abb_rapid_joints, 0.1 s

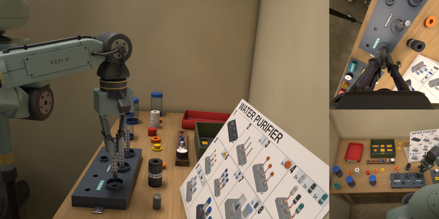R joints 112 105 -64 129 118 -99 -83, 466 -223 145, 0 0 -100, 96 27 0, 11. Torso joints 608. Base. Camera 437 -935 459, 20 94 -29, 98 -20 4
MoveAbsJ [111.7,105.2,-64.3,128.5,118.3,-99.2,-82.8], vmax, fine, tool0;
g_MoveTo 11.2;
Set_torso [607.8];
Set_base [0.0,0.0,0.0];

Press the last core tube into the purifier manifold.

MoveAbsJ [111.7,105.0,-64.6,128.8,118.0,-99.0,-82.7], vmax, fine, tool0;
g_MoveTo 6.4;
